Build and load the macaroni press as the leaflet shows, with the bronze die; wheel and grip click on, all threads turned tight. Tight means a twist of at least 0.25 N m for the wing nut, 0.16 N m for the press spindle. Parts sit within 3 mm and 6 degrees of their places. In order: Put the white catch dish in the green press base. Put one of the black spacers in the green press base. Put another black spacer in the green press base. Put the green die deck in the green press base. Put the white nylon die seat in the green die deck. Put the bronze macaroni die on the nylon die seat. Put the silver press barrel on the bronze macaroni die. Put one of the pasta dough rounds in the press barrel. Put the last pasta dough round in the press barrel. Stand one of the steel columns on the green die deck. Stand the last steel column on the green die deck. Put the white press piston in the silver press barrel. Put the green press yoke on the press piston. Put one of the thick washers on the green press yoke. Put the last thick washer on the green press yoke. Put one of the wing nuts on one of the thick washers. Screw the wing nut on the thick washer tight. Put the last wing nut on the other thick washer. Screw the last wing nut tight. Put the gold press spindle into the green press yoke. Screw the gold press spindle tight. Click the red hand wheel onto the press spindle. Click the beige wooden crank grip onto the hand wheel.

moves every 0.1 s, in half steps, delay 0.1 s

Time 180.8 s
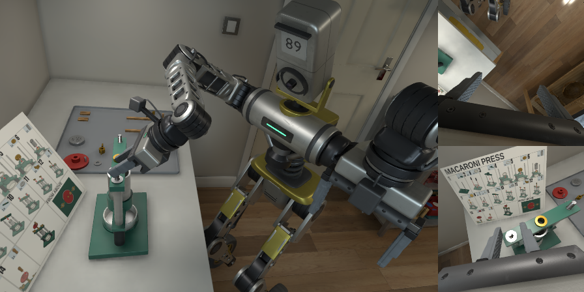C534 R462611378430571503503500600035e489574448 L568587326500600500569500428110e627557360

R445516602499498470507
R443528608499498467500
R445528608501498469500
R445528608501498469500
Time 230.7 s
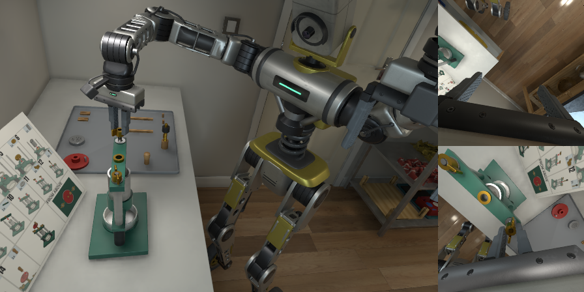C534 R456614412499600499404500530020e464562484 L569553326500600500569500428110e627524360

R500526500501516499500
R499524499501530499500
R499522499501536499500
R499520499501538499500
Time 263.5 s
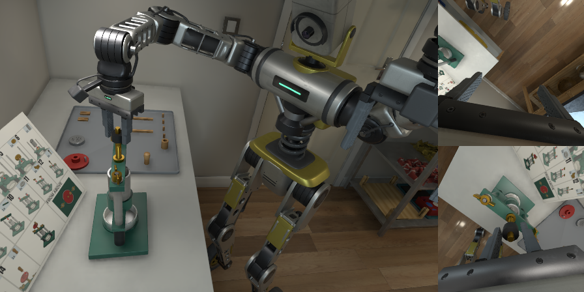C534 R460606394500600500405500531038e470557465 L568553326500600500569500428110e627524360

R500500500500388500500
R500500500500388500500
R500502500501388499500
R500502500501386499500
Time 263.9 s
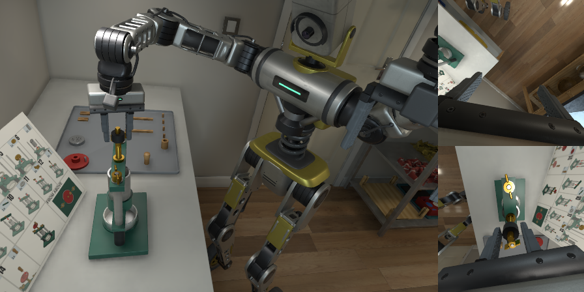C534 R460606394500600500412500452038e470558465 L568553326500600500569500428110e627524360

R501500499500386500500
R500500500500388500500
R500500500501388499500
R500500500501388499500e500500500
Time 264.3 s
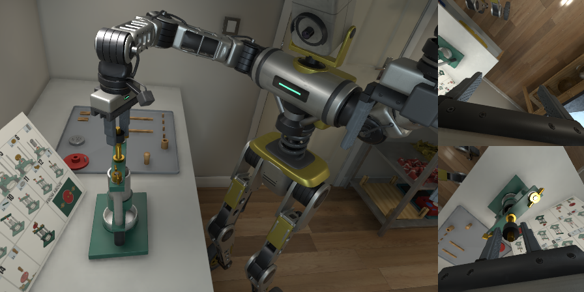C534 R460606394499600500476500403038e470560464 L568553326500600500569500428110e627524360

R500500500499388499500
R500498500499388499500
R500500500500388500500
R500500500500388500500
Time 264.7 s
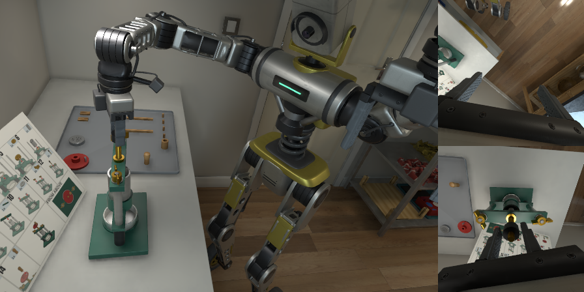C534 R460606394500600500555500417038e469561465 L568553326500600500569500428110e627524360

R500502500500412500462
R500500500500456500500
hold
hold
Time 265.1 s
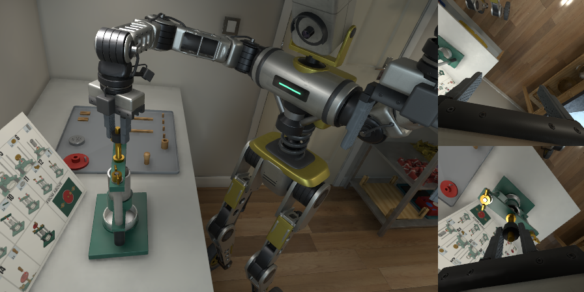C534 R460606394500600500593500462029e469562465 L568553326500600500569500428110e627524360

R499500501500526500500
R499500501500568500500
R500500500501600501500
R500500500501610501500e504488499
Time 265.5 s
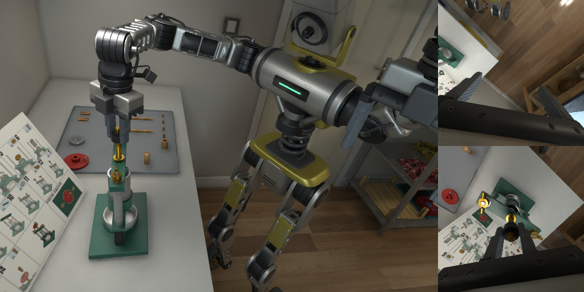C534 R460606394500600500582500443029e469562465 L568553326500600500569500428110e627524360

R499500501500612500500
R499500501501612501500
R499500501501612501500
R499500501500614500500
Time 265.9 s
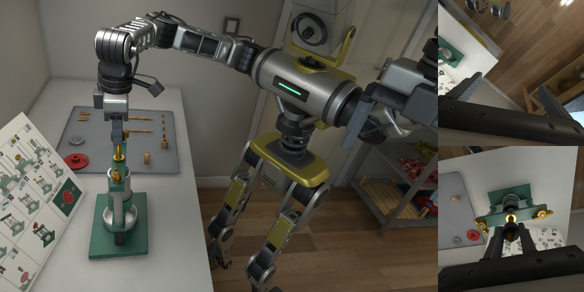C534 R460606394500600500515500401029e469560465 L569553326500600500569500428110e627524360

R500500500501614501500
R500500500501612501500
R499500501500612500500
R499500501501612501500e503488500
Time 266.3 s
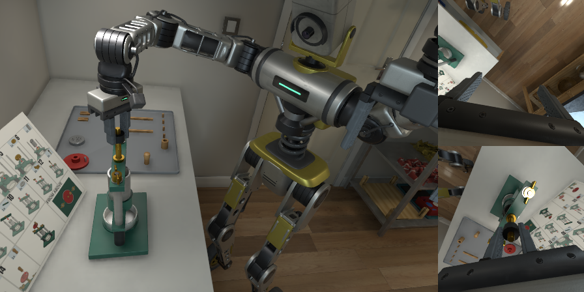C534 R460606394500600500438500422029e470560465 L568553326500600500569500428110e627524360

R500500500501612501500
R500500500501612501500
R500500500501612501500
R499500501501612501500
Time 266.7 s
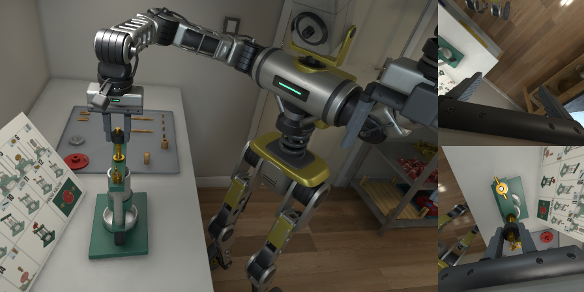C534 R460606394500600500400500492029e470558465 L568553326500600500569500428110e627524360

R499502501501612501500
R499502501501614501500e506486500
R499502501501614501500
R500502500501612501500
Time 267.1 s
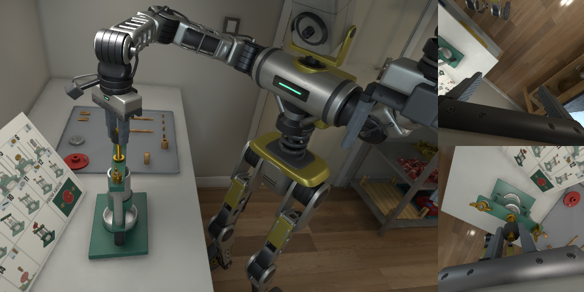C534 R460606394500600500427500568029e470556465 L569553326500600500569500428110e627524360

R500502500501612501500
R499502501501612501500
R499502501501612501500
R499502501501612501500
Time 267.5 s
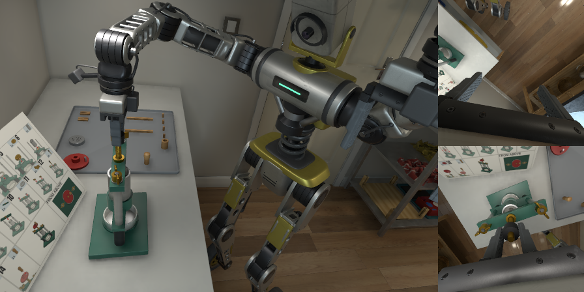C534 R460607394500600500500500600029e471554465 L568553326500600500569500428110e627524360

R499502501501612501500
R499502501501612501500e506484497
R499502501501612501500
R499502501501612501500
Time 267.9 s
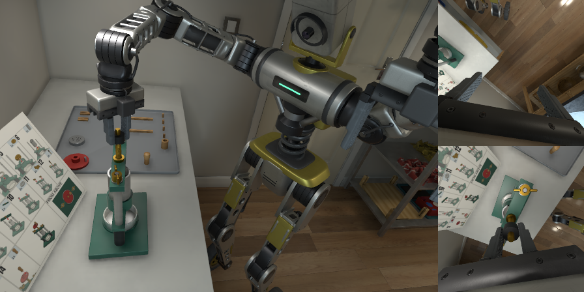C534 R460607394500600500573500568029e472552465 L568553326500600500569500428110e627524360

R499502501501588501500
R499502501501544501500
hold
R499500501500502500500
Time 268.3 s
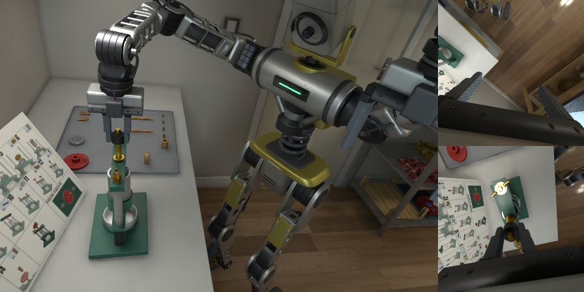C534 R460607394500600500599500515029e473550465 L569553326500600500569500428110e627524360

hold
hold
R499500501501500501510
R499500501501500501509
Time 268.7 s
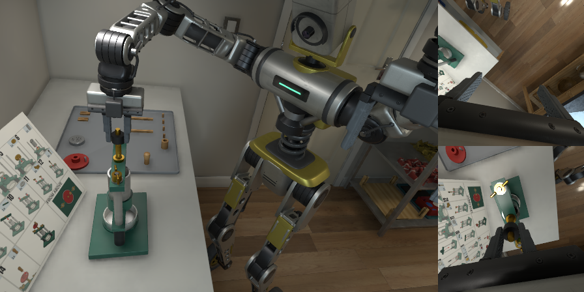C534 R460607394500600500599500514029e473550465 L569553326500600500569500428110e627524360

hold
R501500499
R501500499500474500500
R501498499500430500500
